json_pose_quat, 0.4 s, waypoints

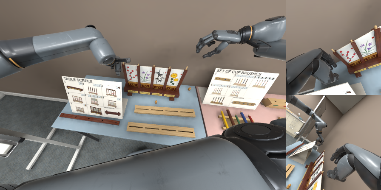R 499 -402 452, 24 43 -87, 44 75 49, 31, tips 17 23 124, 26 70 124, 6 70 124, -13 40 67. L 593 37 326, 3 2 -100, -99 10 -3, 20, tips 16 -28 124, 25 -64 124, 6 -65 125, -13 -40 67. Base. Head -12 55. Camera 121 -15 722, 56 -12 -82, -21 -98 0
{"right": {"position": [0.499, -0.402, 0.452], "rotation": [0.062, 0.251, 0.934, 0.247], "gripper": 0.031, "thumb": [0.017, 0.023, 0.124], "index": [0.026, 0.070, 0.124], "middle": [0.006, 0.070, 0.124], "ring": [-0.013, 0.040, 0.067]}, "left": {"position": [0.593, 0.037, 0.326], "rotation": [0.018, -0.672, 0.740, -0.004], "gripper": 0.020, "thumb": [0.016, -0.028, 0.124], "index": [0.025, -0.064, 0.124], "middle": [0.006, -0.065, 0.125], "ring": [-0.013, -0.040, 0.067]}, "base": [0.000, 0.000, 0.000], "head": [-0.208, 0.960]}

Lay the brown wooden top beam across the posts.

{"right": {"position": [0.499, -0.401, 0.452], "rotation": [0.062, 0.250, 0.934, 0.247], "index": [0.026, 0.071, 0.124]}, "left": {"position": [0.507, 0.135, 0.249], "rotation": [0.007, -0.609, 0.793, -0.003], "gripper": 0.041, "thumb": [0.016, -0.017, 0.124], "index": [0.026, -0.076, 0.124], "middle": [0.006, -0.076, 0.125], "ring": [-0.013, -0.040, 0.066]}}
